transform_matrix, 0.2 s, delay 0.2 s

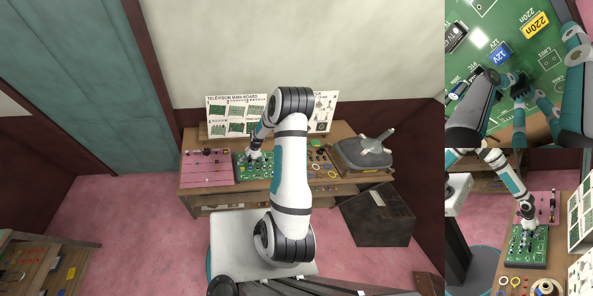R 545 -53 56, 0 0 -100, 100 -5 0, 11, tips 0 -14 146, 89 -29 145, 6 11 144, -7 11 146, -89 -29 145. Base. Camera 15 181 910, 61 -5 -79, -8 -100 0
matrix: 0.053 0.999 0.000 0.545 0.999 -0.053 -0.001 -0.053 0.000 0.000 -1.000 0.056; gripper: 0.011; thumb: 0.000 -0.014 0.146; index: 0.089 -0.029 0.145; middle: 0.006 0.011 0.144; ring: -0.007 0.011 0.146; little: -0.089 -0.029 0.145
base: 0.000 0.000 0.000

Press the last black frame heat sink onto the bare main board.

matrix: 0.052 0.999 -0.001 0.545 0.999 -0.052 0.000 -0.054 0.000 -0.001 -1.000 0.059; gripper: 0.000; thumb: 0.000 0.010 0.129; index: 0.090 -0.030 0.145; middle: -0.003 -0.004 0.133; ring: 0.005 -0.007 0.132
